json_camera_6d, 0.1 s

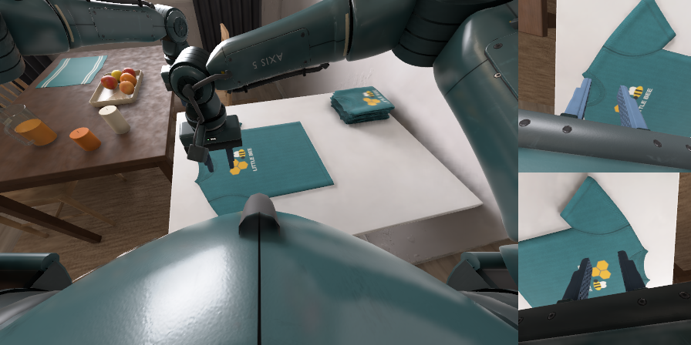R -93 -19 432, 0 58 81, -98 17 -12, 38. L -198 -203 562, 0 59 81, 98 -17 13, 38. Base. Head 0 54. Camera 1285, 0 -58 -81
{"right": {"position": [-0.093, -0.019, 0.432], "rotation": [0.208, 0.793, -0.572, -0.978, 0.171, -0.119], "gripper": 0.038}, "left": {"position": [-0.198, -0.203, 0.562], "rotation": [-0.216, -0.791, 0.572, 0.976, -0.173, 0.130], "gripper": 0.038}, "base": [0.000, 0.000, 0.000], "head": [0.001, 0.948]}

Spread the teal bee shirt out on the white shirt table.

{"right": {"position": [-0.107, 0.003, 0.458], "rotation": [0.221, 0.791, -0.570, -0.975, 0.180, -0.128], "gripper": 0.038}, "left": {"position": [-0.199, -0.192, 0.598], "rotation": [-0.220, -0.791, 0.571, 0.976, -0.175, 0.132], "gripper": 0.038}, "base": [0.000, 0.000, 0.000], "head": [0.001, 0.948]}
